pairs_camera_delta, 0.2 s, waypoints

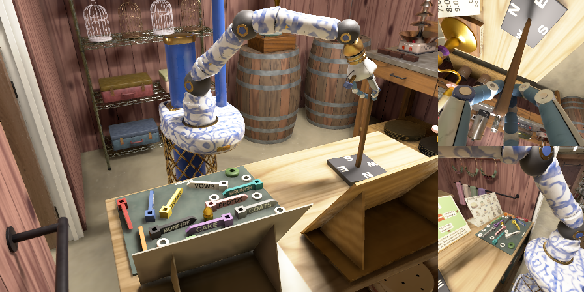R 523 -177 1158, 51 69 51, -23 -46 86, 5, tips 0 -20 146, 5 4 145, -5 3 146. Base. Camera 731, -4 -88 -48

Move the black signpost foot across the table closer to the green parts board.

position x=-16 y=-15 z=-9 rotation rx=-0.1 ry=+0.1 rz=-0.3 grip=+29 thumb thumb_x=+0 thumb_y=+31 thumb_z=-19 index index_x=-32 index_y=-19 index_z=-32 middle middle_x=+33 middle_y=-19 middle_z=-34 | base forward=+1 left=+0 turn_left=+0.0
